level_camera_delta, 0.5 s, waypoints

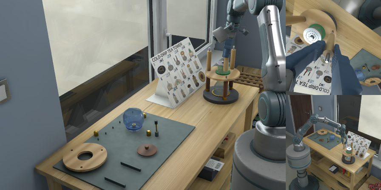R 401 657 1678, -12 99 5, -33 1 -94, 22. Base. Camera 946, -2 46 89, 100 4 0

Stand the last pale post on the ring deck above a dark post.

R506521498500500500478 B500500500
